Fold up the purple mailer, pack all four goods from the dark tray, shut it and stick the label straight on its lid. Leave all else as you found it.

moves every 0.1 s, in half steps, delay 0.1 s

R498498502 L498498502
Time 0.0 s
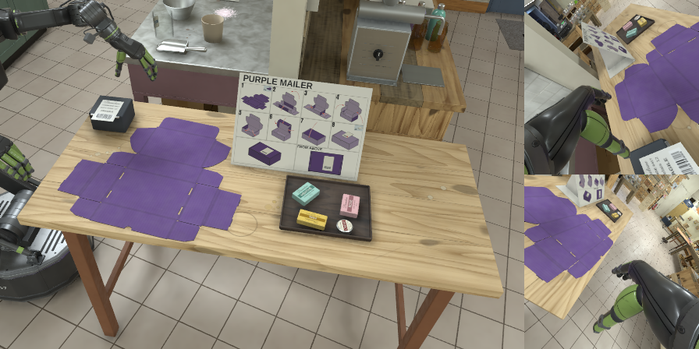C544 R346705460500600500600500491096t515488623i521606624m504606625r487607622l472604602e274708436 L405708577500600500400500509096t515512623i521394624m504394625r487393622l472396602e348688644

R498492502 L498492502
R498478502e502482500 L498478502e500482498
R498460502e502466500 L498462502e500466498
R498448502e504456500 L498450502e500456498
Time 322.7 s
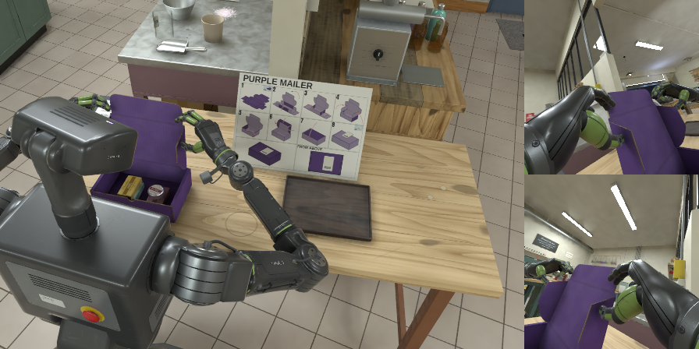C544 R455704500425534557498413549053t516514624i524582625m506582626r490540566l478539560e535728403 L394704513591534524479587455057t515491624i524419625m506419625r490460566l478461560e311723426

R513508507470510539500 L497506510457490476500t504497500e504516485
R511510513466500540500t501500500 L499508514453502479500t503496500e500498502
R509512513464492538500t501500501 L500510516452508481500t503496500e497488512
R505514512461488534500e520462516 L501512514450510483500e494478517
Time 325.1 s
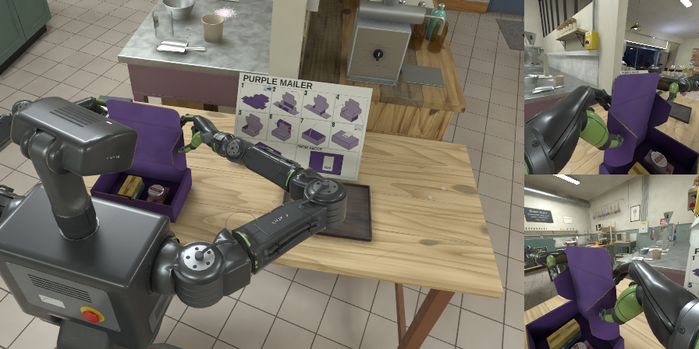C544 R451710502423561518483454587055t514512625i524582625m506582625r490540566l478539560e542682418 L400710512578561486451546426055t513488624i524419625m506418625r490460566l478461560e311709439

R483526458509484489500t502502500 L501526456513516507500t502499500
R483528458507484489500 L501528456511516507500
R489520471505490493500i500499500 L501520468509510505500
R495508487t501500500i500498500 L502506486
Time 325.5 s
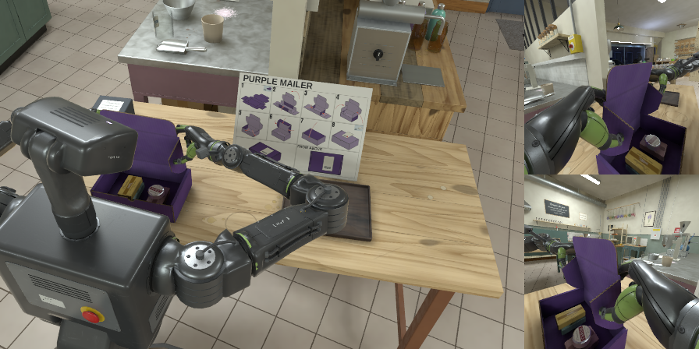C544 R448716494427567513470450581054t515513625i524583625m506582625r490540566l478539560e544687416 L399716504573567484440550437055t514488624i524419625m506418625r490460566l478461560e309710436

L502500496t502499501
Ri500497500
hold
R497512488502496498500 L503510488502504500500
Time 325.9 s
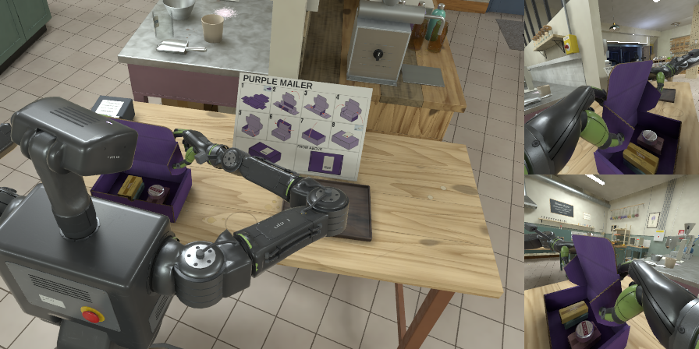C544 R447717493427567513469450581055t515512624i524583625m506582625r490540566l478539560e544687416 L399717503573567484440550438055t515488625i524418625m506418625r490460566l478461560e309710435

R493528475504492496500i500497500 L501528474504508502500
R491540469506492495500 L498540466506508503500
R491542469506494495500i500496500 L499542468508506501500
R493546471506496497500 L497544470506502499500t501499499
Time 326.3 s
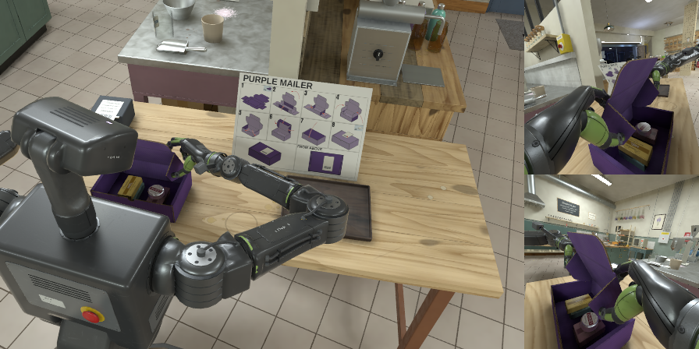C544 R446724488428569512463448577055t515512625i524583625m506582625r490540566l478539560e544693414 L399725498571569483436552443055t515488625i524418625m506418625r490460566l478461560e308713431

R495548472506500501500 L495546474506498497500e495516470
R507538475 L486536481504498498500e495512474
R522522482502502502500i499496500 L477520492e496506480
R523510490i499495500 L480506498e497500490
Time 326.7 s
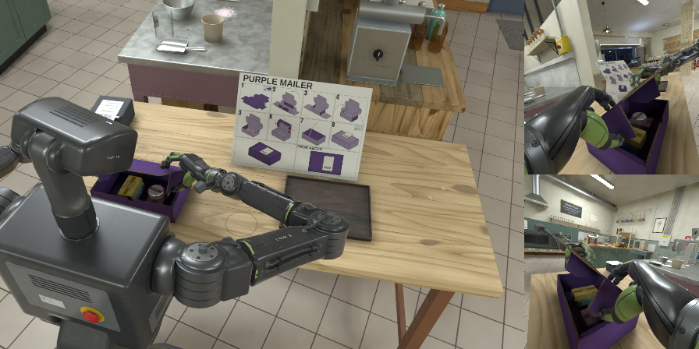C544 R447732484428568514464445576056t515512625i524583625m506583625r490540566l478539560e545703409 L396733494572568486437554444056t515488624i524418625m506418625r490460566l478461560e307715426

R513504495 L492500499e498498498
Rm500498501
L500498498
Ri499494499 Lt500502501i500498500m500498500
L498492502501502508500t500514501i500486500m500486500
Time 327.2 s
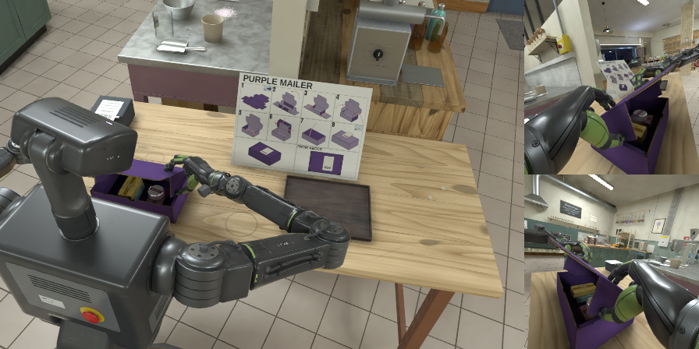C544 R449733483428568515464445575055t515512625i524582626m507583626r490540566l478539560e546705407 L394733494572568486437554444055t516488624i524418625m506418625r490460566l478461560e307715425

Rt501501499m499498499 L493484509502504520500t499514500
L494474517502506536500e496452539
Ri499496500 L497470524503508550500e514468557
Rm500498500 L505472532504508560500e538498574
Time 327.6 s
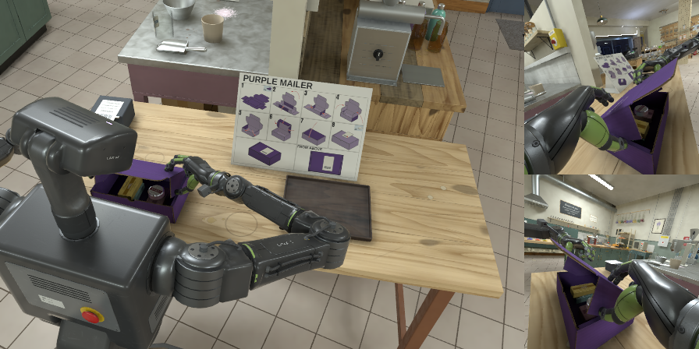C544 R449733483428568515464445575054t515512624i523581625m506582625r490540566l478539560e546705407 L392730497557581483426541447082t515501624i524405625m506404626r490460566l478461560e307708433

L516478537505508562500t500501500e564518590
Rt500501501i500496500 L526480537507508564500e581510602
L544486536507508568500
L564496531507508570500
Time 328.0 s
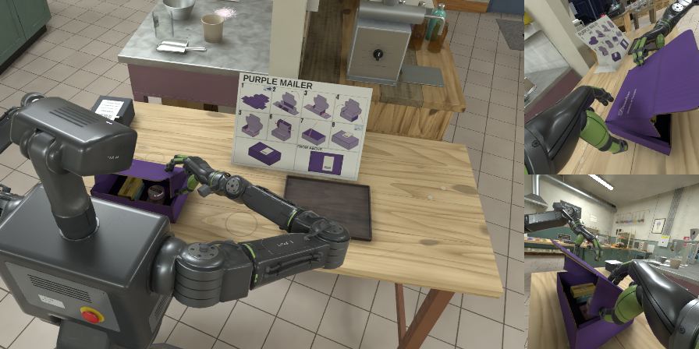C544 R449733483428568515464445575054t516512624i523581625m506582625r490540566l478539560e546705407 L395727505513598483412504453083t515502624i524404625m506404625r490460566l478461560e323709455

L585506527506510574500
L597516522506510572500
L588522513507510562500
Ri500497500 L569526503507508548500e607468539
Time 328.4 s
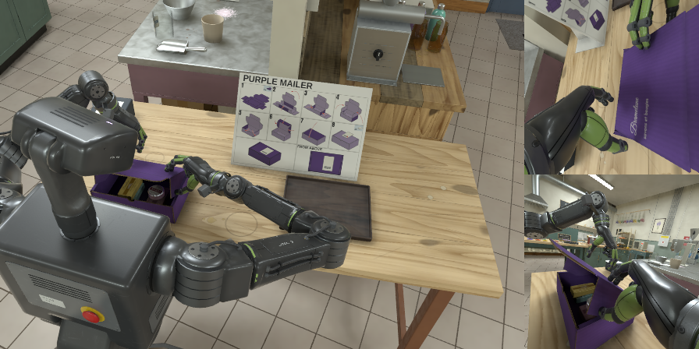C544 R449733483428568514464445575053t515512625i524581625m506582625r490540566l478539560e546704407 L411730512461591486419459458083t515502624i524404625m506404625r490460566l478461560e353703474

L540530494505506528500e556478518
Rt499499500 L515530486501504512500e519496504
L501524486500502504500
L497516490
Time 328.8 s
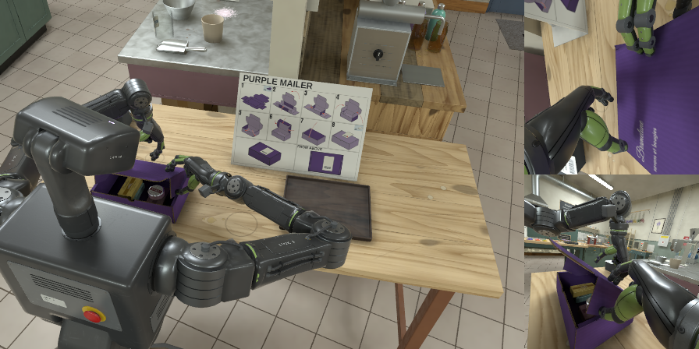C544 R449733483428568515464445576053t515513625i524581625m506582625r490540566l478539560e546704407 L417736511444582489427445460083t515502624i524404625m506404625r490460566l478461560e360701477

Ri500498501 L497508494
hold
Rm501499499
hold
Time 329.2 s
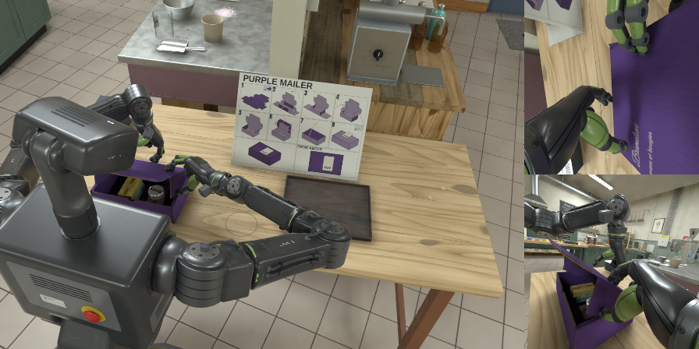C544 R449733483428568515464445576054t515512625i524581626m507581625r490540566l478539560e546704407 L417737510444582490427445460083t515502624i524404625m506404625r490460566l478461560e360701476

R500498496500498498500i499498499 L500498498502500498500
R505490493503494492500 L495502494507500487500
R511482489508488481500i499498499 L491504493510500479500
R507474475515478466500e511434511 L489504491512500477500
R500470460521468453500m499501501e510408517 L491504493512500479500
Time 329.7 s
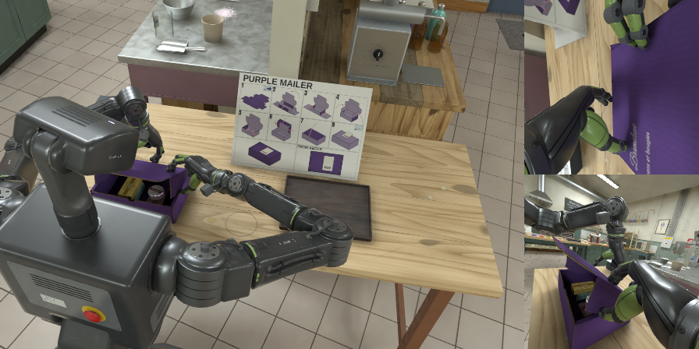C544 R451731481434574513454446571053t515512625i523580625m507581624r490540566l478539560e548697408 L417738510453588494421455457084t514503624i524404625m506404625r490460566l478461560e352704474

R486472445524462445500i501500500e501394524 L489510493510500479500
R469478437524462443500i501502500 L489512495510500479500
R449488433521464448500 L489512495510500479500t503498501
R435500435517468454500 L489512495508500481500t503497501
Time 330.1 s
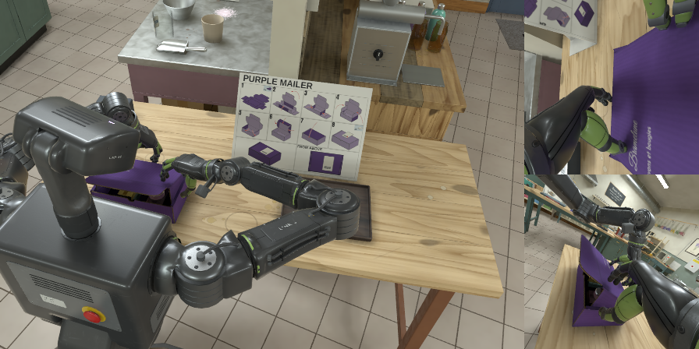C544 R448727469463592514420461545054t515512625i524581625m506582625r490540566l478539560e545673414 L416739509466594502416471454085t514504624i524404625m506404625r490460566l478461560e344707469

R421508434516472460500 L492510497505500487500
R413516435516476464500 Lt502497501
R420524444513482472500
R433534453510486479500
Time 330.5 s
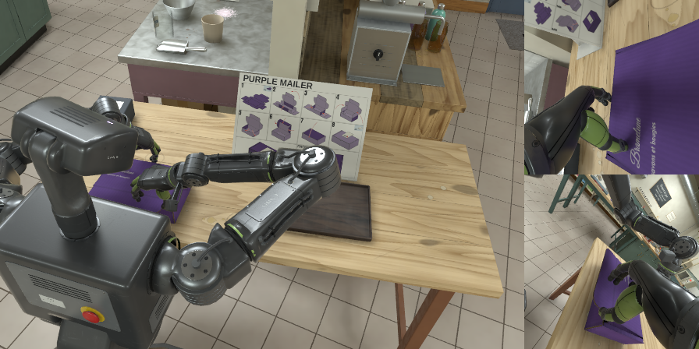C544 R432730456488597521404483524055t515512625i524581625m506582625r490540566l478539560e530665429 L415740509472596505414478454084t516503625i524404625m506404625r490460566l478461560e341708467

R454546467507490487500 Lt500498500
R471552477t501501500 L500500498
R484546486 L502498498502500500500
R493534493 L502498498t499499500
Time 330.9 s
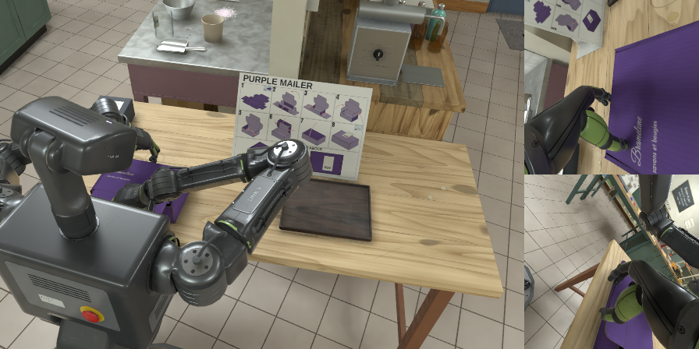C544 R423740450495597524402490518054t515512625i524581625m506582625r490540566l478539560e522675437 L415741509473596505414478454082t517501625i524404625m506404625r490460566l478461560e340708467

R501532506 Lt498499500
R506534519e496514502
R506534519e498516500 Le498500500
R503532510 Lt499500500
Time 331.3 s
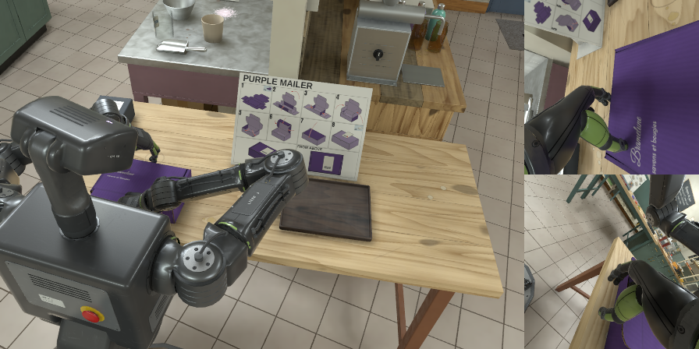C544 R423747452494597524402490518054t515512625i524581625m506582625r490540566l478539560e521680438 L415741509473596505414478454082t515501625i524404625m506404625r490460566l478461560e340708467

R504534504500500500500 Lt500501500
R505524506 L502492498500500500500
R505518510 L504496496497500506500
R506510515 L506494495492500515500
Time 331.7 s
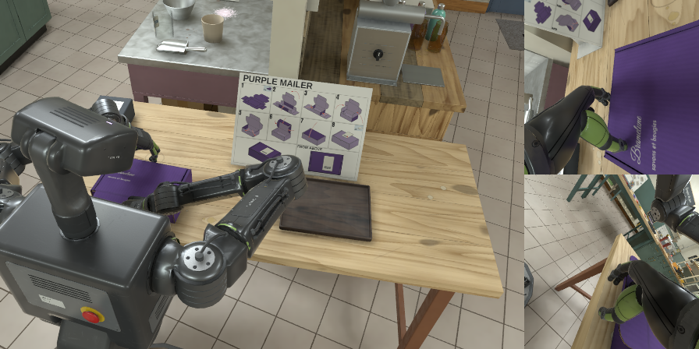C544 R423753454494597525402489517054t515512625i524581625m506582625r490540566l478539560e521684437 L415741509472596505414477453083t515502625i524404625m506404625r490460566l478461560e341708468

R506506521500500498500r500501500 L505492493490500519500
R509504525502502498500 L505490491490500519500
R511500527506502497500 L505492493490502519500i502506502
R511496527508504499500 L507494493490502517500i503509502
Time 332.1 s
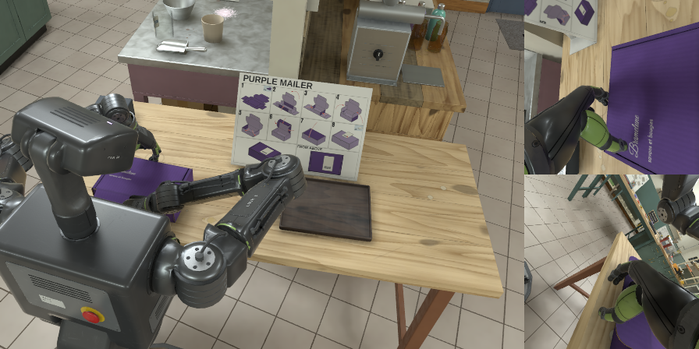C544 R424754457494596526402490516054t516512625i524581625m508582626r490541566l478539560e521683438 L415739508460592498419464454087t515502625i520396623m506404625r490460566l478461560e349705472

R509490527506504499500 L507496491490502515500i505513503
R509482527504504500500t498500499 L505496489492504515500i506516504
R509470527m497500499 L503498490491506511500i507518504m501500500
R509464527498506500500t495499499 L503500488491506509500i508521504
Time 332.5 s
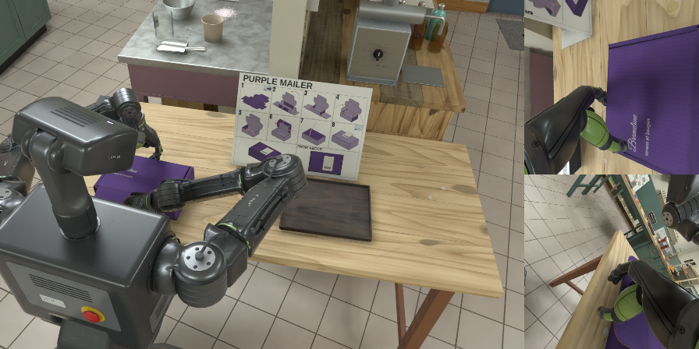C544 R424752460495595530402490515054t518513624i524581625m509582625r490541566l478539560e521681438 L416738509451587494424454455089t515502625i518393622m505404625r490460566l478461560e354703475

R509462525488506501500t495499500 L503500488493506507500i509523504
R510464521478504502500t495499500m496500500r501499500 L503502492i509525504
R508468515474504505500m496500500 L502500496i506522503
R506474515472504505500t501500500e470422499 L500500496i505519502
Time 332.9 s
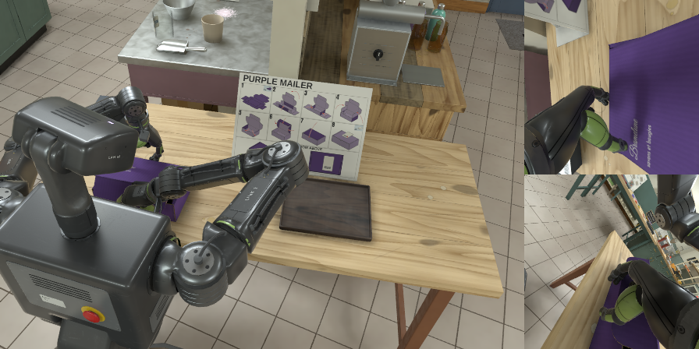C544 R425745462494597522402490516054t513512624i524581625m506582625r490540566l479539560e519666437 L417738510449585492425451456084t515502625i523403625m506404625r490460566l478461560e356702475

R504480516476504505500r499500500l499500500 L500498496i504517501
R502484516484504504500l499500500
R503492510488504501500m502500500 Li504514500
L503498490i504512500
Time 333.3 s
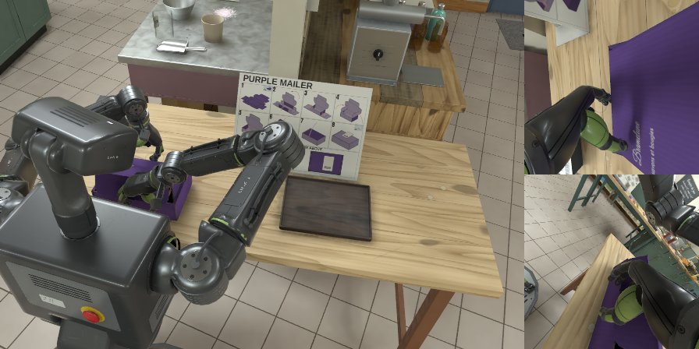C544 R425741464491599510402489518054t514512624i524581625m504582625r490540566l480539559e517660437 L416738511448585492425450456082t515502625i524408626m506404625r490460566l478461560e357702475

Rl499501501
Li503510500
Rl498500502 Li503509501
Rl498500502 Li503508501
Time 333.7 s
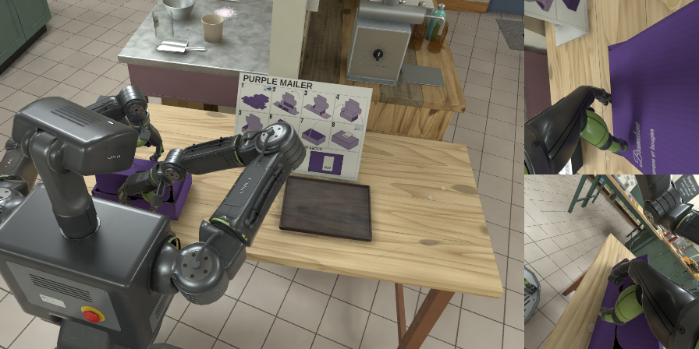C544 R426741464491599509402490519054t514512624i524581625m506582625r490540566l480539559e517660437 L416738511448585492425450456081t515502625i524408626m506404625r490460566l478461560e357702475

R502500504500502500500 Li503508501
R502498504512498497500l498500502 L503496490496504500500i503507501
R504496504523496493500e498490498 L503496492494504503500i503506500
R502492504529496493500l498501501 L503496492494504505500
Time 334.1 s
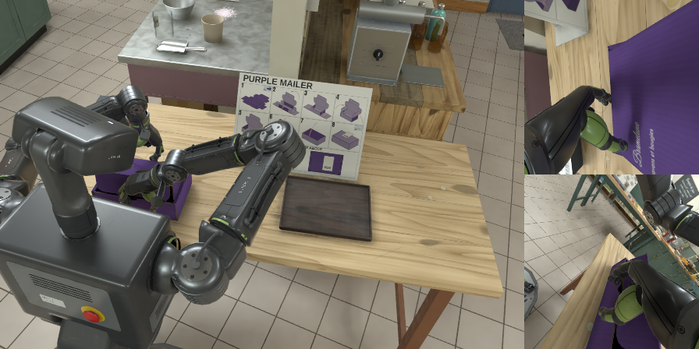C544 R426740465492598516402490516054t515512624i524581625m506582625r490540566l479539560e516658436 L417738510448585492425449457082t515502625i524408626m506404625r490460566l478461560e357702476

R500488504530500495500 Li503505500
R501482510524502495500
R502478516517502492500 Li502503500
R500476516508504481500m500500501 Li501502500
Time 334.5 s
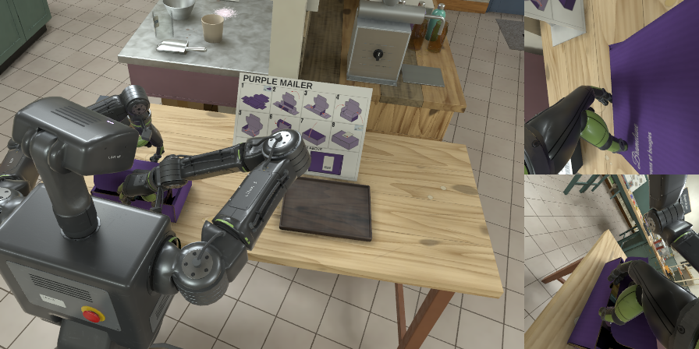C544 R427737468496593536401491514054t515512624i524581625m507582625r490540566l477540560e520663436 L417738510446584491426447458081t515502625i526408626m506404625r490460566l478461560e358702476

R498476514499508472500l501499500 Li501501500
R495480509493508469500m499500501l502499499e433438511 Li500501501
R492486505488506467500l501499499e437464515 Li500500501
R494492503486502465500l501500499
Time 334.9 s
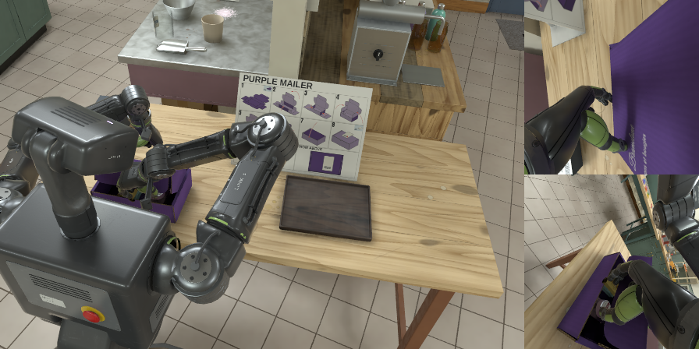C544 R427733470516593534402510518054t515512624i524581625m507581625r490540566l478539560e507652438 L417738510446584491426447459082t515502625i526407626m506404625r490460566l478461560e358702476

R494496503486498465500 Li500501500
R494496503487494469500 Li499499500
R494496503487488471500 Lt501495501i499500500m500503500r500500499l501500499
R496496500489480475500 Lt501490501i499502500m500505500r500500497l501500497
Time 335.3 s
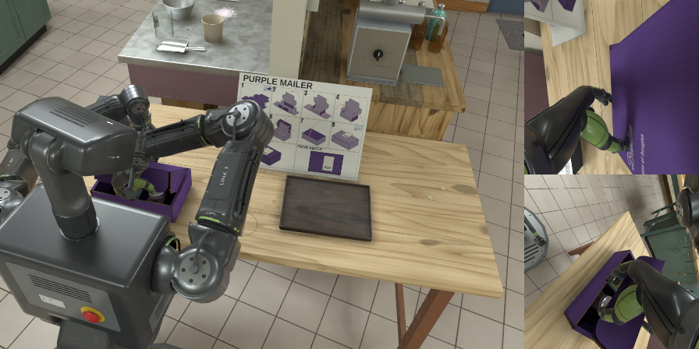C544 R426732470536589527407534512054t515512624i524581625m506582626r490540566l479539559e495649441 L417737510446584491426447459083t513502625i523405626m506404625r490460566l478461560e358702476

R498498500492474481500l500501501e481522514 Lt502489501i500504500m500505500
R500498498492468485500e498544518 Lr500500497
R500500496495466487500t496501500e504556520 Lt503494500m500502500r500500497l501500497
R499500494495466488500t495501501e506554517 Lt502498500
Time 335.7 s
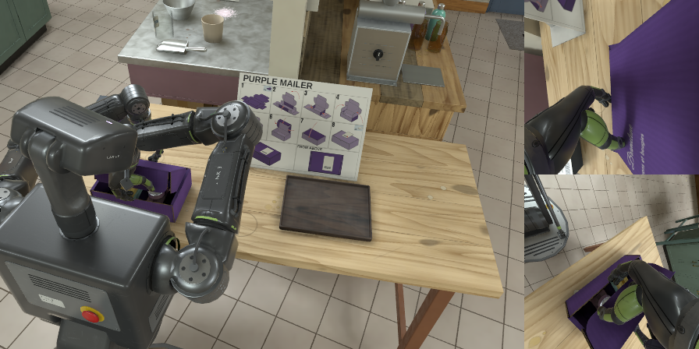C544 R425732470543585530412547492055t518511624i524581625m506582626r490540566l479540560e494656444 L417738510446584491426447459073t513495625i523406626m506409625r490460563l479461557e359702476

R498502496493466493500e503548514 L502500496500500498500t502499500r500500497l500500498
R498508498493468495500t494501500l500499500 L499500494501500494500t502501500i501502500m500499500r500499498l500499499
R500516500495472494500t493501500e499542510 L497502494503500492500t502502500i501501500r500499500
R498518500498478496500e497544510 L495502494505500489500l500500501
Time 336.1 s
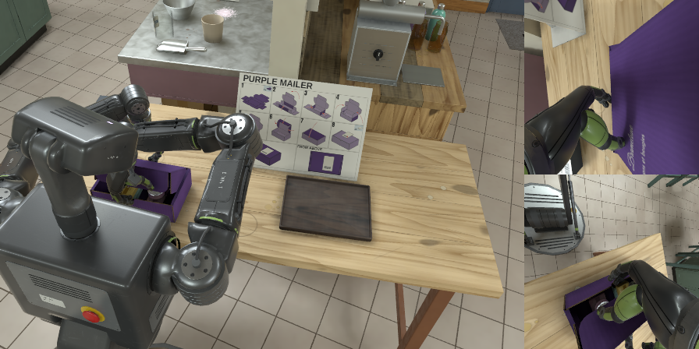C544 R425734469540584537419551470054t518513625i524581625m506582626r490540566l479539560e494665446 L417738510448585491424449459073t513495625i522407626m506409625r490460560l479460554e357702475

R498520500498486498500t493500499e499540508 L495504492507500489500t502502500m500499500r500500502l500500502
R500518498t493499499e502530504 L495504492507500487500i501500500r500500502
R500516498500496500500e500530504 L495506492506500485500r500500502l500500502
R499514494e500530504 L495508492506500485500t502501500m500499500r500500502
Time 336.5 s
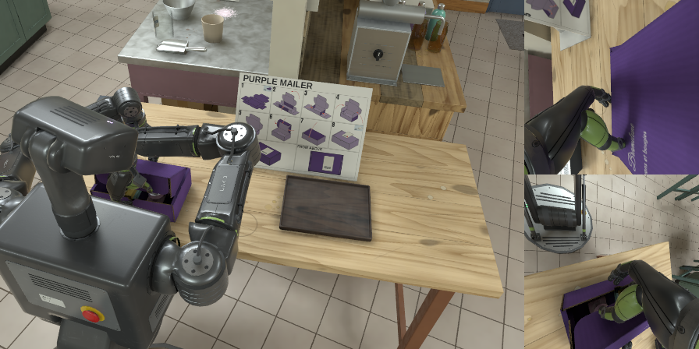C544 R425739469538584538423552463051t515515624i524581625m506582626r490540566l479539560e494672447 L416738510455589496421458456076t512498625i522407626m506408625r490459562l479460556e351704473

R499510494t495496499e504520502 L493508493506500485500
R499508492502500500500e504512500 L493508493507502487500l500501501
R499502492502504502500t496494500e504508500 L493508493505502487500r500500501
R499494486501508506500 L493510495505500487500
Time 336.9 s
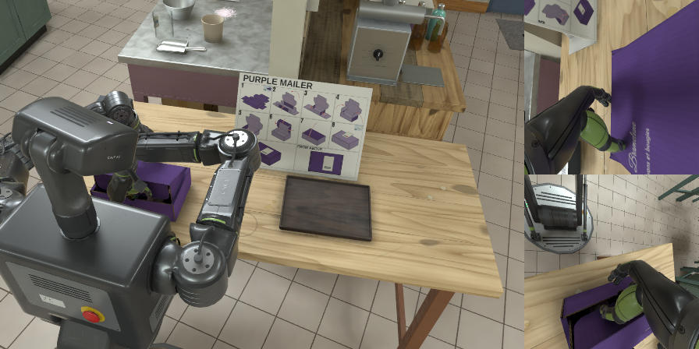C544 R425742468538584539423552464051t513515624i524581625m506582626r490540566l479539560e495675448 L416739509463593500417467455079t512500624i523406625m506408625r490460564l478461558e346706471

R500488480501510510500t497493500 L493510495507500487500
R501482474499516514500t498494500 L495512492507500487500
R503474470498522520500t498494500 L493514495506500485500
R503472468497522524500t502500500 L495510494506500485500
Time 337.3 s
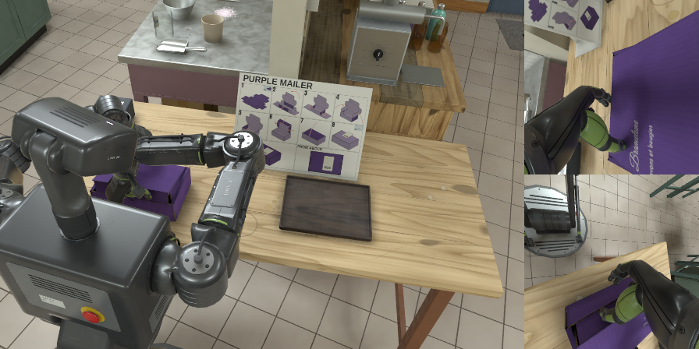C544 R424739464535587535415545472057t511509624i524581625m506582626r490540566l479539560e501675446 L415740509471596504415476453079t513500624i523405625m506408625r491460564l478461558e341708468

R503470472495522527500t503503500 L495508492505500487500
R502470478497518524500t503503500 L495508494505502489500
R502472484498516518500t502502500 L495508494505502491500
R501482492497508510500 L498506496503500494500
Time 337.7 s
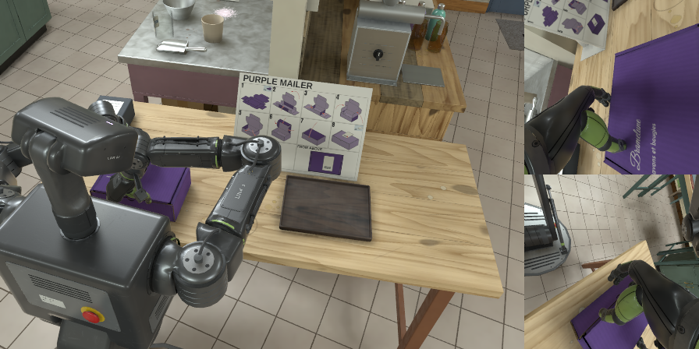C544 R424733458523593528405528484055t514511624i524581625m506582626r490540566l479539560e510676443 L415741509478597508413485453079t514500624i523405625m506408625r491460564l478461558e337710465

R500492496498502504500 L498506496
hold
hold
R508486497500502500500t500504500i500496500m500496499 L498492498t502495501i501503501m500502500l501500501
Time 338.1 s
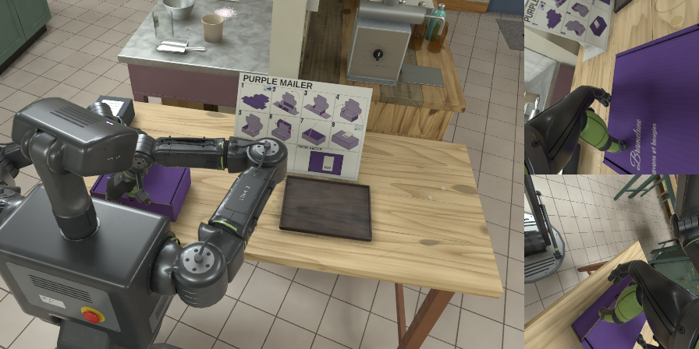C544 R424732458521594527404525487055t515511624i524581625m506582626r490540566l479539560e510676443 L415741509480598509413486452079t513501624i523405625m506408625r491460564l478461558e337710465

R520474498500504502500t501510500m500495499r500500499l500500499 L498472502t502481501i500510501m500508500r500500499l501499499
R547466509496510504500t500504500m500497500r500501500l500501500 L503444512506496495500t502466497i500518500m500516498r499500497l501499498
R577468522495516507500t501511499i499495500m500495499r500500499l500501499e570492460 L509430523509488493500t503458492i499522499m499520497
R604478535493522511500t500498500i500499500m501500500r500500501l501500500e590502442 L512440539517476486500t503462487i499523496m499522495r500500497l500500498
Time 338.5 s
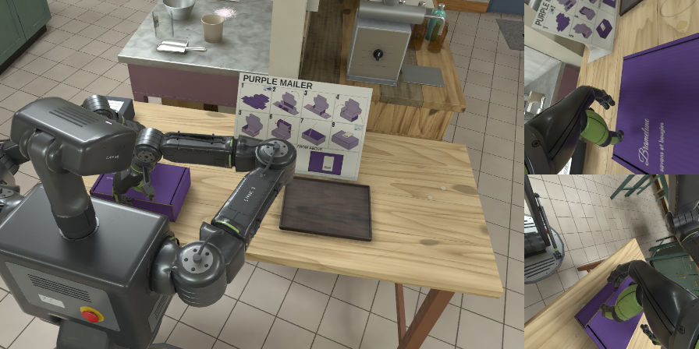C544 R433726460520595523403522493043t515519624i524577625m506577625r490540566l478539559e520674438 L415732512482598511415490448032t516469623i523422626m506422624r490460562l479460556e338706467

R624488547493526513500i500501500 L514458557526464479500t503471487i499524494m499523494r500500497l500500498
R628496553491528513500m500502501 L517476567531454475500t498514506i501503501m501503503r500500505l500501504
R628496553491528513500 L518486573537446472500i502498503m501497505
R616496546491524511500 L515494569535450474500i501493502m501492504r500500505
